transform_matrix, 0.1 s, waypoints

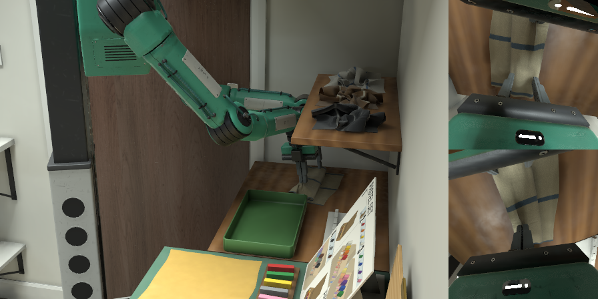R 603 11 844, 14 -7 -99, 86 -49 16, 2. L 660 111 849, 15 -8 -99, -86 48 -16, 40. Base. Camera 113 -1744 1629, 12 93 -35, 99 -13 -1
right matrix: 0.495 0.858 0.139 0.603 0.869 -0.490 -0.073 0.011 0.005 0.157 -0.988 0.844; gripper: 0.002
left matrix: -0.489 -0.860 0.146 0.660 -0.872 0.483 -0.077 0.111 -0.004 -0.165 -0.986 0.849; gripper: 0.040
base: 0.000 0.000 0.000

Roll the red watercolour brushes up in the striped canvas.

right matrix: 0.469 0.855 0.222 0.605 0.883 -0.455 -0.115 0.012 0.003 0.250 -0.968 0.855; gripper: 0.000
left matrix: -0.459 -0.858 0.230 0.657 -0.888 0.444 -0.118 0.112 -0.001 -0.258 -0.966 0.858
